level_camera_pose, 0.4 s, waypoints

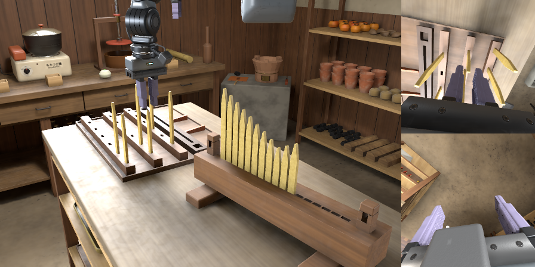R -117 183 1936, 0 100 0, 9 0 100, 94. L -142 312 962, 0 100 0, -85 0 -52, 20. Base. Camera 1376, 0 39 92, 100 1 0
R471546734500600500509500600094 L464578490500600500415500448020 B500500500

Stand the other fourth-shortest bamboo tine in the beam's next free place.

L464583490500600500414500448020
